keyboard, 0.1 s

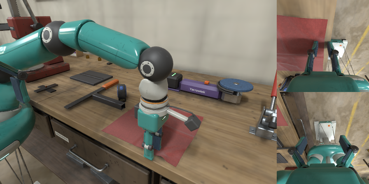R -235 141 216, 0 100 0, -56 0 -83, 96. L 36 330 337, 1 100 1, -56 1 -83, 29. Camera 346, 0 43 90, 100 1 0

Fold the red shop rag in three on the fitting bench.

L> d2 w2 x18
